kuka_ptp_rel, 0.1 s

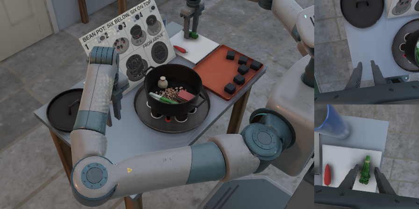R joints 93 39 -99 64 -85 84 -154, 748 -370 25, 0 0 -100, -3 -100 0, 53. L joints 102 63 -83 114 103 -104 53, 513 363 185, 1 0 -100, -1 -100 0, 29. Torso joints 569. Base. Camera -74 797 1040, 45 -50 -74, -74 -67 0

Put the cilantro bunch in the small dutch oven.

R: GRIP(50.3)
